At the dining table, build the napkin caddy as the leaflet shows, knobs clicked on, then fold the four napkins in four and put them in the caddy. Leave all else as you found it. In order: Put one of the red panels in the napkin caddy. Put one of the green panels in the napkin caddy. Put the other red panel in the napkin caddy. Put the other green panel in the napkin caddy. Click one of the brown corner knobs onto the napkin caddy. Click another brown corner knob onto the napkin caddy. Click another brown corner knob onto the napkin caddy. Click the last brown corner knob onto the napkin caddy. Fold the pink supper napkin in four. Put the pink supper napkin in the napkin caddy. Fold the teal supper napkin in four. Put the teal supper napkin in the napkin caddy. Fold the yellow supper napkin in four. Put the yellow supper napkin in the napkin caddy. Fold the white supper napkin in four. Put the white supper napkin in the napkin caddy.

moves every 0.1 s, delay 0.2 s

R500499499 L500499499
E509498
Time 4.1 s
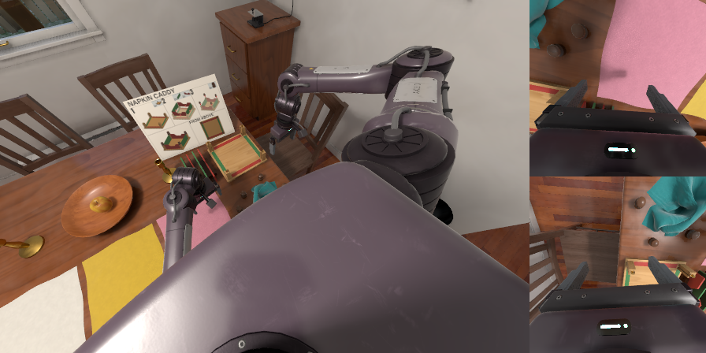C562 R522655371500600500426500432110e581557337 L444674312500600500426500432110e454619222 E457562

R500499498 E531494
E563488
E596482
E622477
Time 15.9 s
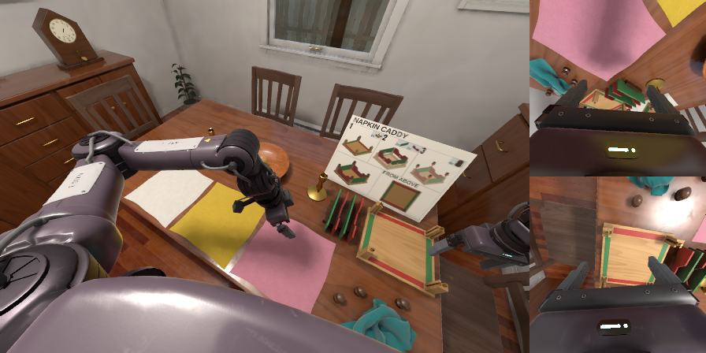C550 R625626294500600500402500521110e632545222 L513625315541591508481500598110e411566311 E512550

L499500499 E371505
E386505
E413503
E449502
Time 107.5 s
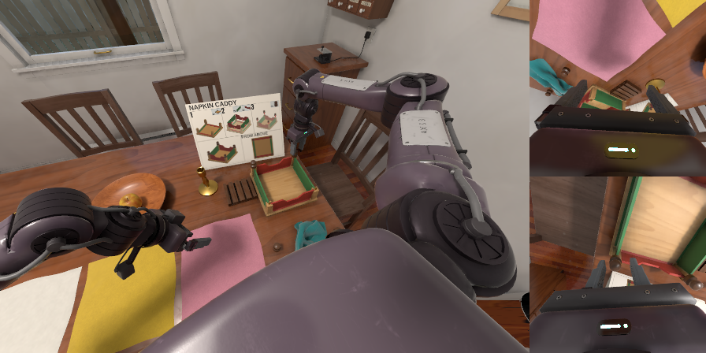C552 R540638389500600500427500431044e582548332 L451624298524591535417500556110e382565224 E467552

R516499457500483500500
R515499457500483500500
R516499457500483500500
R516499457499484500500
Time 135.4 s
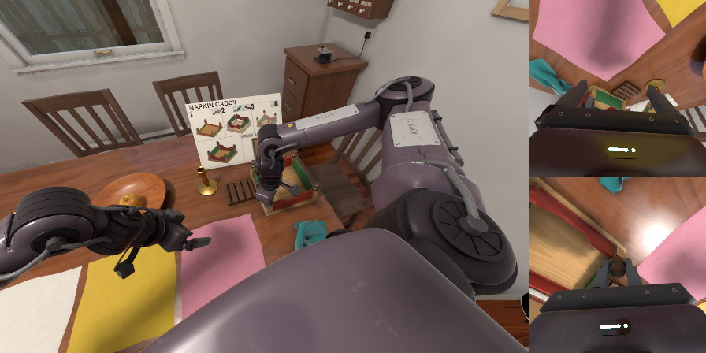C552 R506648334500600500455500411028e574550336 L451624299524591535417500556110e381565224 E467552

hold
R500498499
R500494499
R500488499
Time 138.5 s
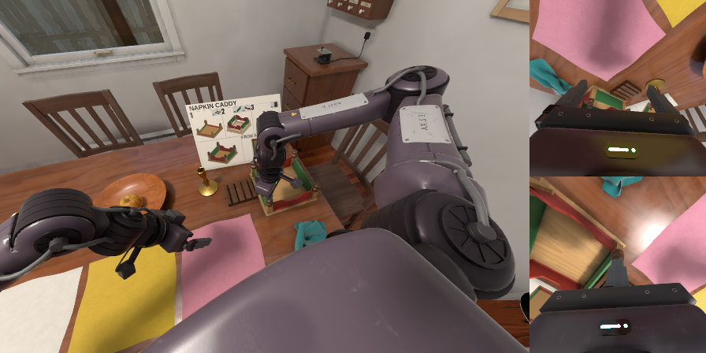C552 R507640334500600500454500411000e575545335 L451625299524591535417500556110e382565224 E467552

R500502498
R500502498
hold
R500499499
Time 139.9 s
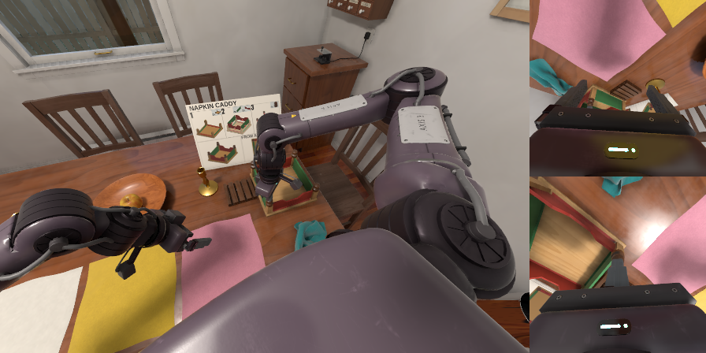C552 R506640334500600500454500411000e575546335 L451625299524591535417500556110e382565224 E467552

R501511499
R501512499
hold
R501513499
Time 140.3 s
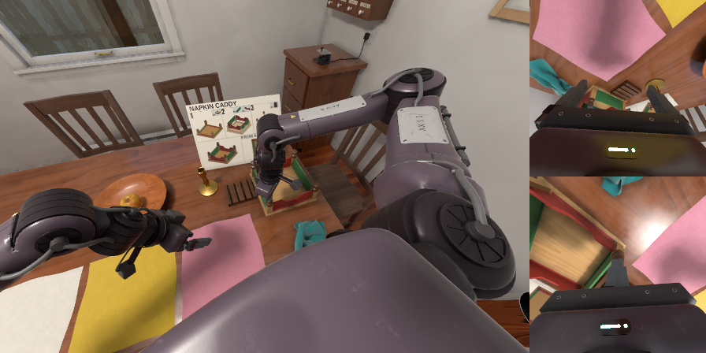C552 R506641335500600500454500411000e574546336 L451625299524591535417500556110e381566225 E467552

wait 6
R501512499
hold
hold
R501502500
R501502499
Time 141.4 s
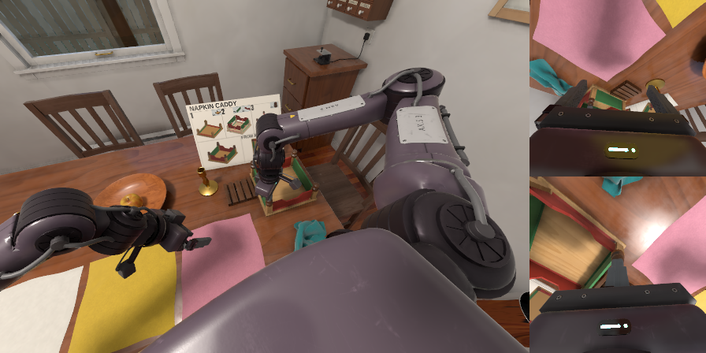C552 R506641335500600500454500411000e574546336 L451625299524591535417500556110e381565225 E467552

R501498498
R501494498500500501540
R500493498501500501540
R500496498501500500540
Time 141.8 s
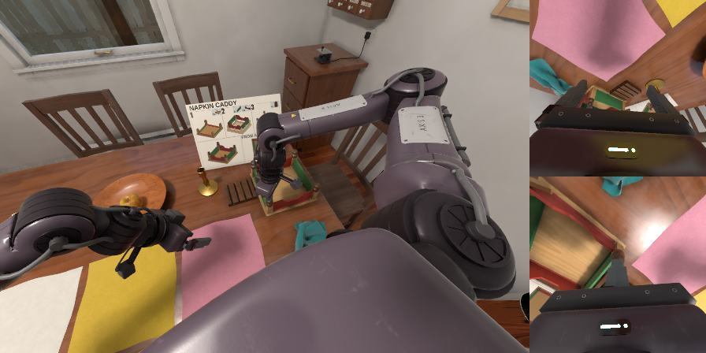C552 R507640334500600499454499411000e576546334 L451625299524591535417500556110e382565224 E467552

R500499499500500500540
R500500500500500500530
hold
hold
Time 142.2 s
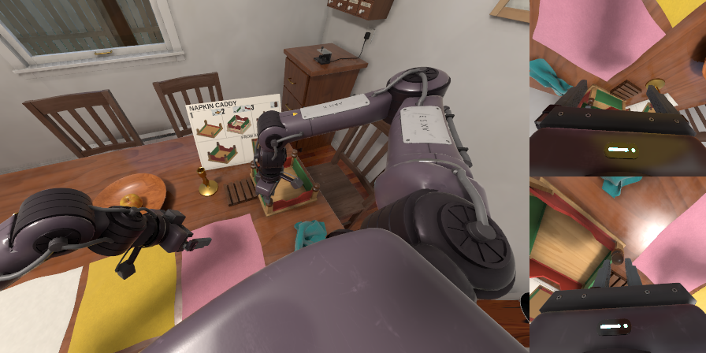C552 R507639334500600500454500411040e576545335 L451625299524591535417500556110e382565224 E467552

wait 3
R500501499
R500504499
R500507498
R500510498
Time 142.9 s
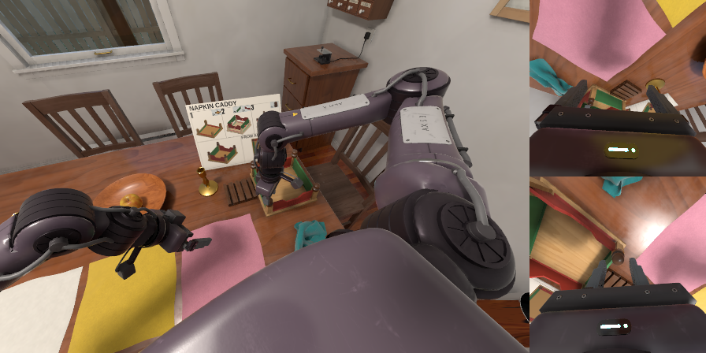C552 R507639334500600500454500411042e576546335 L451625299524591535417500556110e382565224 E467552

R500512499
R501512499
R500512499
R500511499
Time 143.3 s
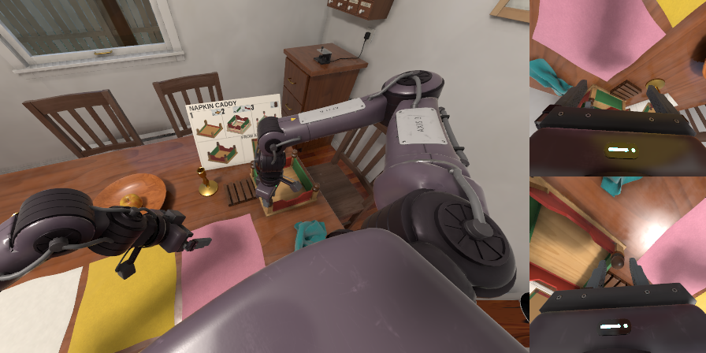C552 R507644334500600500454500411042e575548335 L451625299524591535417500556110e382565224 E467552

R500508499
R500504499
R500501499
hold
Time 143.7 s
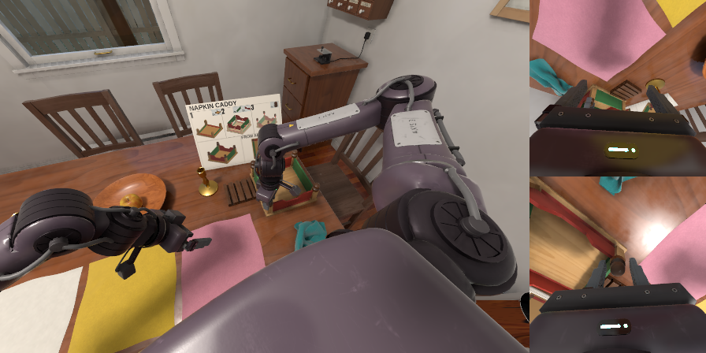C552 R507649333500600500454500411042e574549336 L451625299524591535417500556110e382565224 E467552

R500500499500500499460
R500500499500500499460
R500499499500500500460
R501499499
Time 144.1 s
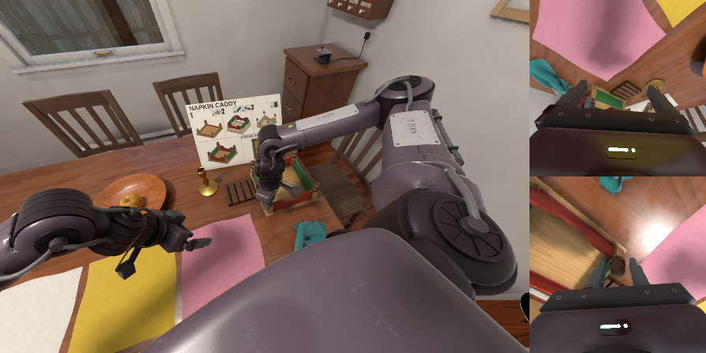C552 R506649334501600500454500411042e573550336 L451625299524591535417500556110e381565224 E467552

hold
R500499499500500500472
hold
hold
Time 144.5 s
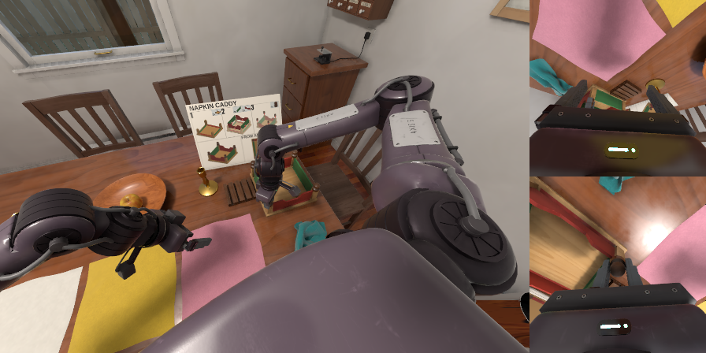C552 R507649334500600500454500411027e573550336 L451625299524591535417500556110e382565224 E467552

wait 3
R500498499
R500497499
R500496499
R500495499
hold
hold
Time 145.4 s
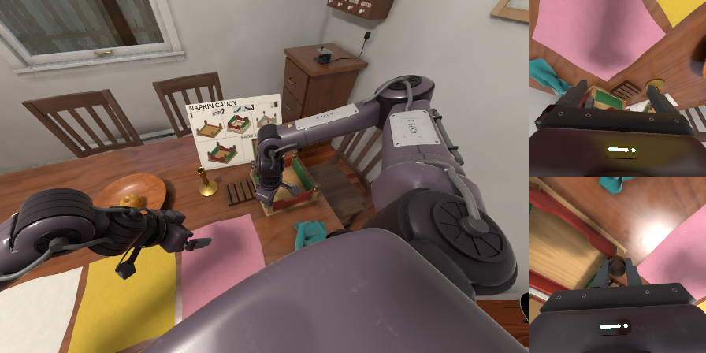C552 R507648333500600499454500411027e574549335 L451625299524591535417500556110e382565224 E467552

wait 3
R500499498
R500500498
R500500499
R500500499500500500517
hold
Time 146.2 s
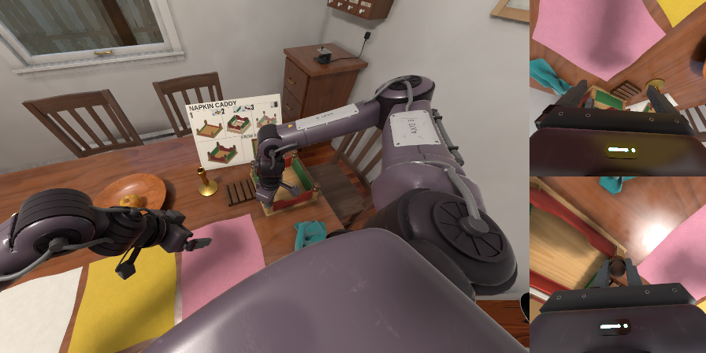C552 R507649333500600500454500411027e573550336 L451625299524591535417500556110e381565224 E467552

hold
hold
hold
R501494499
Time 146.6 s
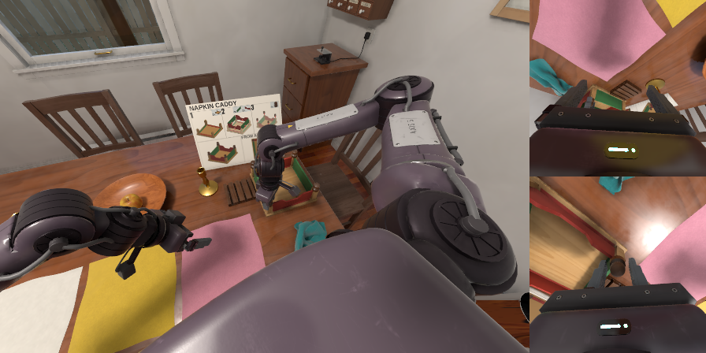C552 R507649334500600500454500411044e573550336 L451625299524591535417500556110e382565224 E467552

R501487499
R500477499e501488499
R500470499500500500506
R500472498
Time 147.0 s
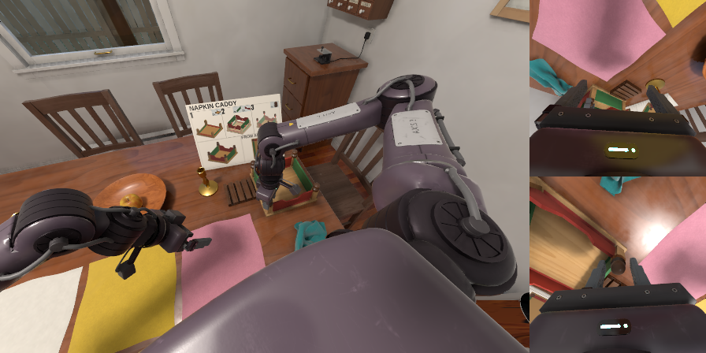C552 R507645334500600500454500411044e575547335 L451625299524591535417500556110e382565224 E467552

R500478498e501488498
R500488500
R500496500
R500499499
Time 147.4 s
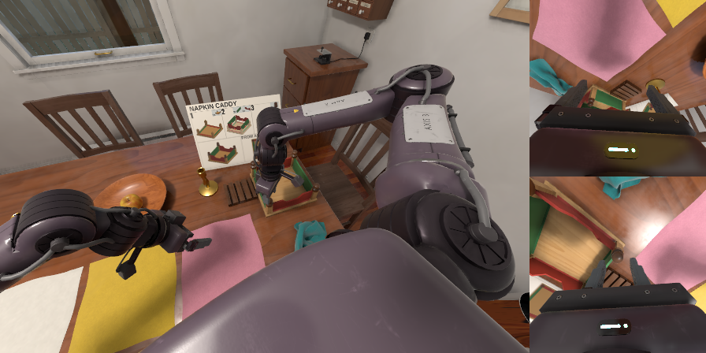C552 R506633334500600500454500411049e576541334 L451624299524591535417500556110e381565224 E467552

hold
hold
hold
B498503495
B492513481
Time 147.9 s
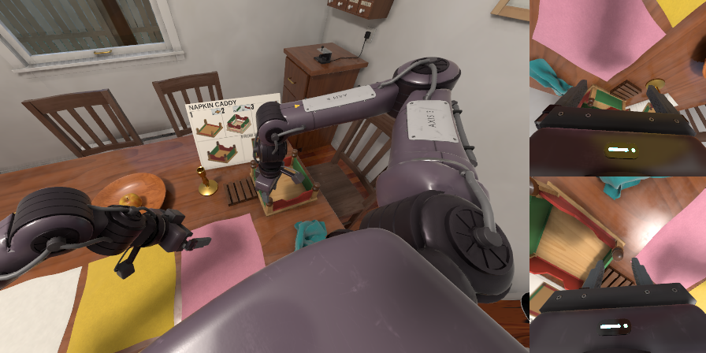C552 R507633334500600499454500411050e576541334 L451624299524591535417500556110e381565224 E467552

B485526464
B480537450
B478541445
B479539448
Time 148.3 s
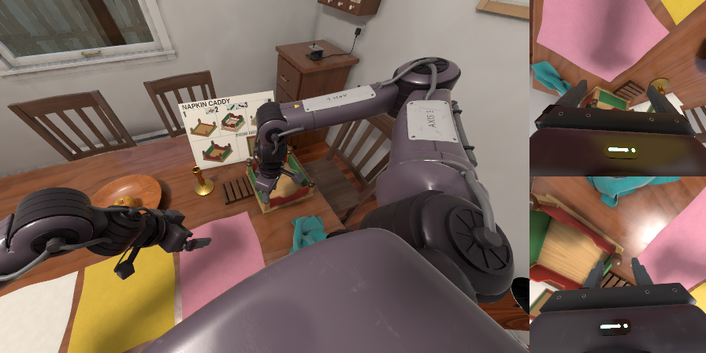C552 R506633332500600499454499411050e577541328 L451624297523591535417500556110e379565222 E467552

B483530459
B490517475
hold
hold
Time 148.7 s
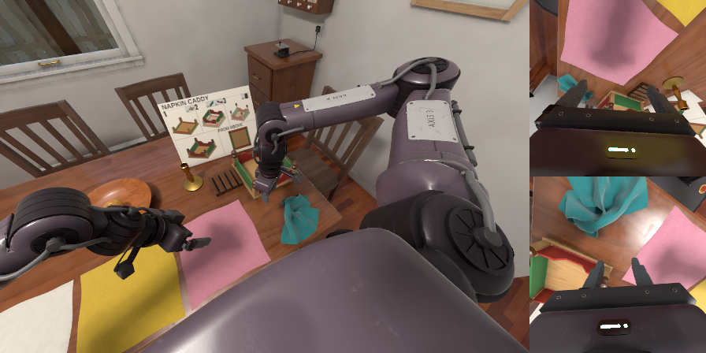C552 R507633335500600500454500411050e577541335 L451624300524590535417500556110e382565227 E467552

hold
hold
hold
hold
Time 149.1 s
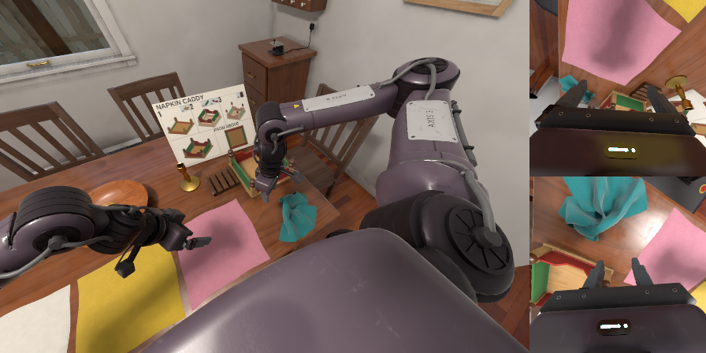C552 R506633333500600499454499411050e576541333 L451624298524591535417500556110e381565223 E467552

hold
hold
hold
hold
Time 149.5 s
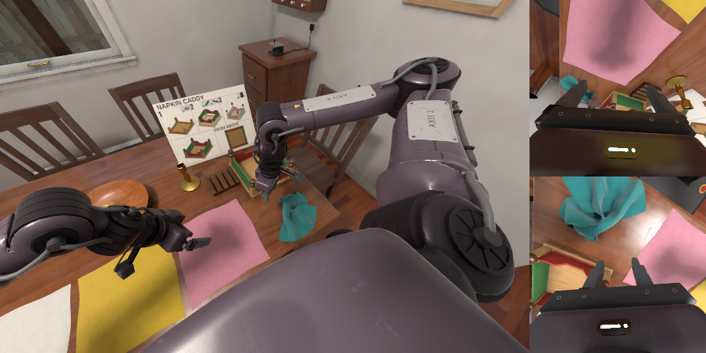C552 R507633334500600500454500411050e576541334 L451624299524591535417500556110e382565225 E467552

E507501
E529505
E557511
E576515
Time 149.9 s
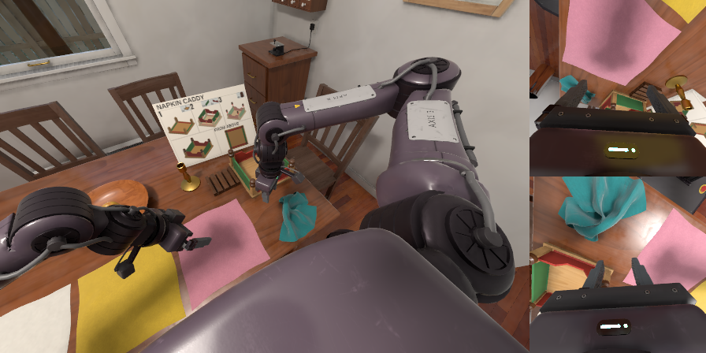C552 R508633333500600499453500412050e578541333 L452624300524591535418500557110e381565226 E468552

E573514
E550509
hold
hold
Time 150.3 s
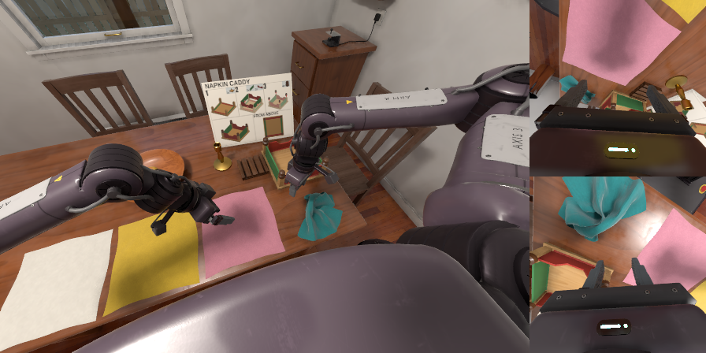C555 R537632328500600499429500429050e604540307 L474623312533591526438500579110e385564262 E485555

hold
hold
hold
hold
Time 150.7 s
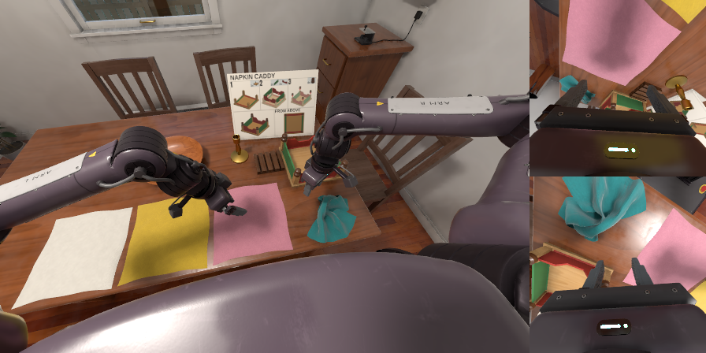C556 R543632326500600499425500433050e608540302 L478623314535591524443500582110e387564269 E488556

R498500498500498500500 L498501499500501501500
R495502498500495500500 L497503498499502502492
R491504497500491500500 L495507497499503503500
R487505495500488500500 L493510496498505505484e502494505
R485506494500485500500 L492512496497506506500e502489507
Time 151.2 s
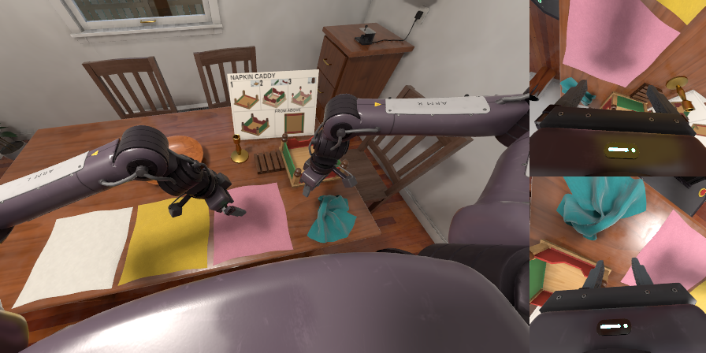C556 R541633326500600499431499428050e606540303 L477625313533592522445499584110e387564270 E488556

R485507494500484500500 L491511497498506506481e504489507
R485507495501484500500 L491512496498506506500e503491506
R485507495501484500500 L491512496497506506493e506493508
R485507494500485500500 L492512495497506506500e506494508
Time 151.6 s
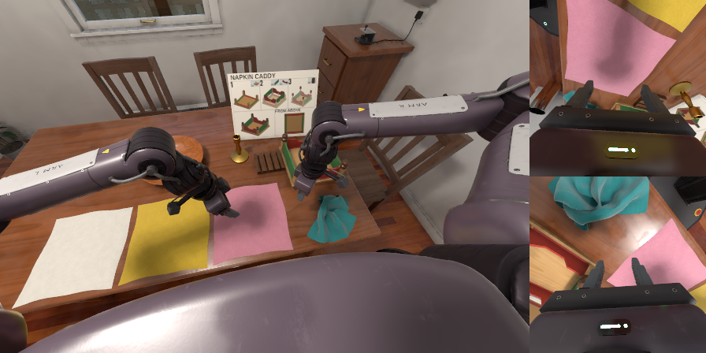C556 R534636324500600500450500414050e600540308 L474630312526595516453498588087e388559272 E488556

R484507494500485500500 L492512496498506506493e506493508
R484507495500484500500 L491512496498506507500e506490509
R485507495500484500500 L491511496497506507493e507488510
R485507495500484501500 L491511496497506506500e508492509
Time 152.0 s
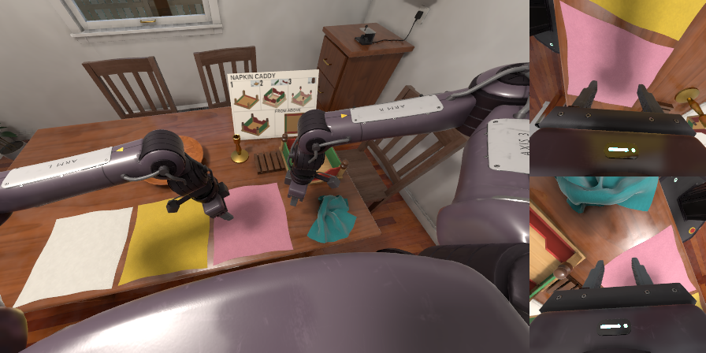C556 R527640322501600500472500404050e594541313 L470636310518598510462498593073e391556276 E488556

R485508495500484501500 L492512496498507506492e508498508
R486508495501485500500 L492512496498507506500e511495510
R486508495501485500500 L493512496497506506493e511491511
R488510495500484500500 L493512497497506506500
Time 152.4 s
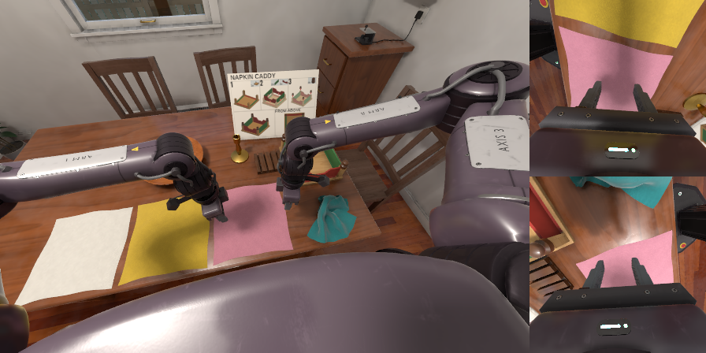C556 R521644320500600500496500400050e587542316 L466642309509599504472498596058e395553280 E488556

R490511496500485500500 L494513497498506506500
R491513496500489500500 L494517497499504505500
R491517496500494500500 L495521498499502503500
R494521497 L496523498
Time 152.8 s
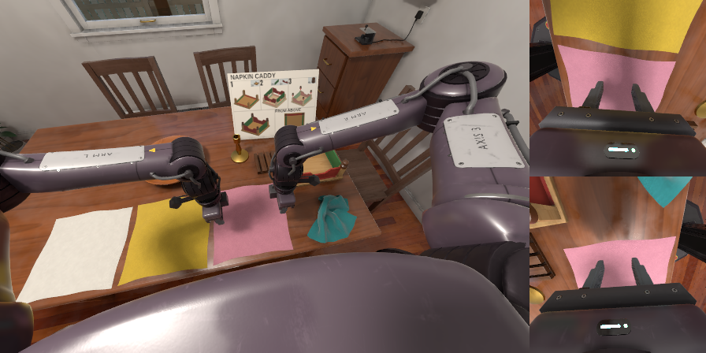C556 R516649318500600500517500402050e580544319 L463648308501600501480500598051e399553283 E488556

R496523498e490512504 L497524498
R499523499e492511503 L499524499
R500521500 L500522499e504510502
R500516499 L501516499
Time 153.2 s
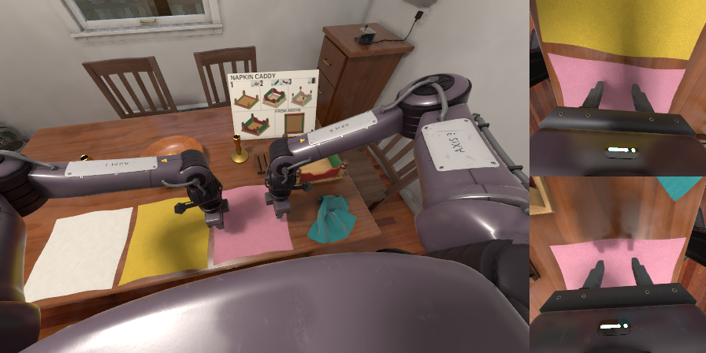C556 R514659318500600500519500402050e576550320 L462659308500600500481500598051e400558284 E488556

R500509499 L501509500
R501505498 L500505499
hold
R500499500
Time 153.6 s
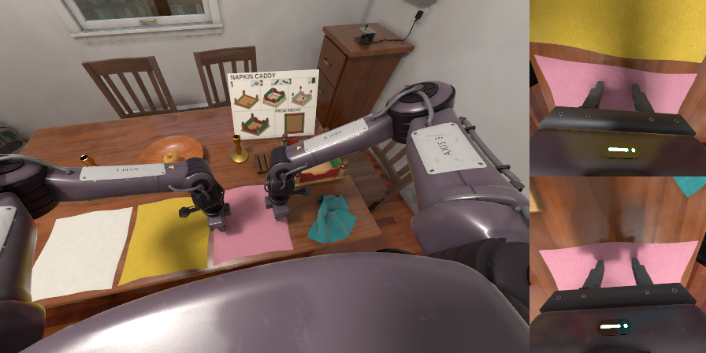C556 R514664317500600500519500402050e575553320 L462664308500600500481500598051e401561284 E488556

hold
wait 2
L501499499
R501499499
hold
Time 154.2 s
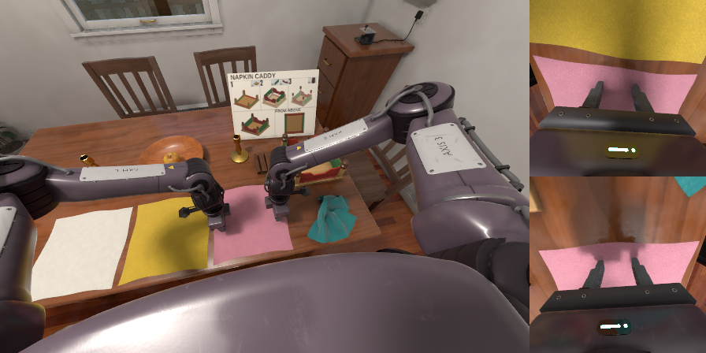C556 R514664318500600500519500402050e575553321 L462664308500600500481500598051e401561284 E488556

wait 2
R500500499
R500501499 L500501499
R500502499 L500502499
R500502499 L500502499
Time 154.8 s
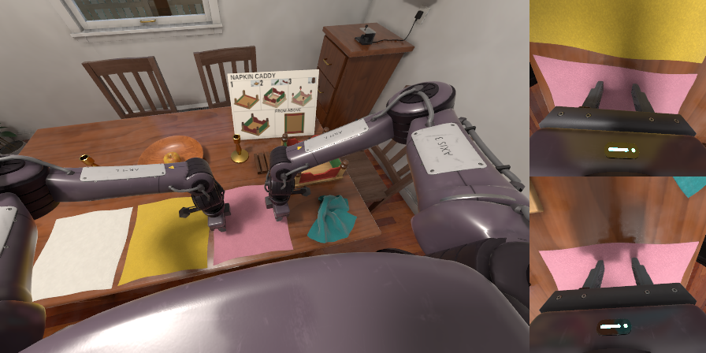C556 R514664318500600500519500402050e575553321 L462664308500600500481500598051e401561284 E488556

R500502499 L500502499
R500502499 L500502499
L500502499
R500501499 L501502499
